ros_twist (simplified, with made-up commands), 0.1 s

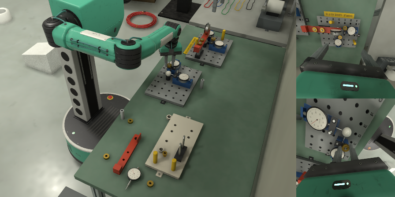R 470 105 86, 0 0 -100, -77 -64 0, 25. L 552 502 272, 0 0 -100, 0 100 0, 110. Base. Camera 1019 -975 1028, -38 60 -71, 85 53 0

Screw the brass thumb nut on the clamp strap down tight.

right_twist: {linear: {x: 0.002, y: 0.000, z: 0.003}, angular: {x: -0.02, y: -0.04, z: 0.02}}
right_gripper: {position: 0.035}
left_twist: {linear: {x: 0.000, y: 0.000, z: 0.000}, angular: {x: 0.00, y: 0.00, z: 0.00}}
left_gripper: {position: 0.110}
cmd_vel: {linear: {x: 0.000, y: 0.000}, angular: {z: 0.00}}
